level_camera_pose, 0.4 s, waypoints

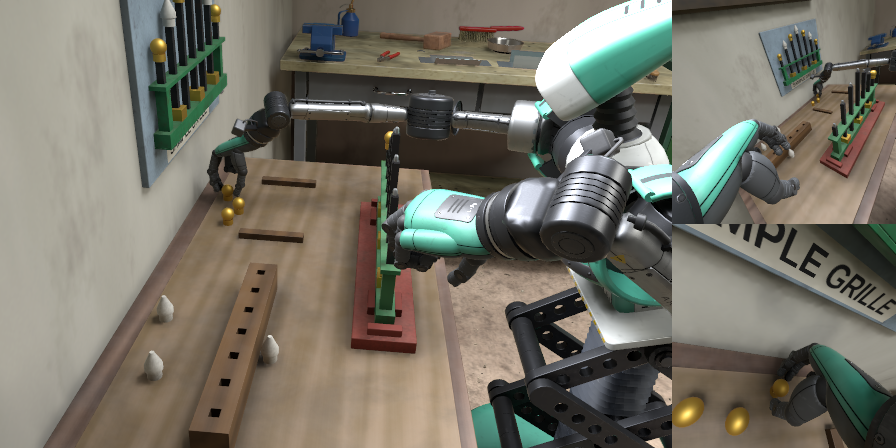R -216 574 1194, -7 99 -11, -87 -1 49, 34, tips 15 22 124, 23 71 125, 6 72 126, -10 40 66, -22 39 59. L 121 336 539, 0 90 43, 81 25 -53, 42, tips 15 -18 125, 24 -76 126, 6 -75 125, -10 -40 66, -21 -39 60. Base. Camera 615, 2 48 88, 100 -5 0
R446644549493599489413499549034t500500500i500500500m500500500r500500500l500500500 L530584385500590543581525447042t500500500i500500500m500500500r500500500l500500500 B500500500

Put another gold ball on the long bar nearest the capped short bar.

R446645549493599489412499548018t500508500i500492500m500490500 L530584385500591542581525446043
